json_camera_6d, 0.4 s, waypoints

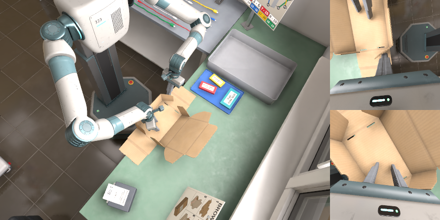R -51 92 1366, 23 35 91, 20 90 -39, 45. L 22 -98 1409, -17 60 78, -79 -56 26, 0. Base. Camera 2123, 4 -41 -91
{"right": {"position": [-0.051, 0.092, 1.366], "rotation": [0.953, -0.271, -0.135, 0.200, 0.897, -0.393], "gripper": 0.045}, "left": {"position": [0.022, -0.098, 1.409], "rotation": [-0.595, 0.572, -0.565, -0.786, -0.560, 0.261], "gripper": 0.000}, "base": [0.000, 0.000, 0.000]}

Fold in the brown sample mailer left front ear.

{"right": {"position": [-0.052, 0.097, 1.375], "rotation": [0.953, -0.272, -0.136, 0.200, 0.898, -0.391], "gripper": 0.045}, "left": {"position": [-0.009, -0.036, 1.402], "rotation": [-0.592, 0.576, -0.563, -0.786, -0.568, 0.244], "gripper": 0.000}, "base": [0.000, -0.001, 0.000]}
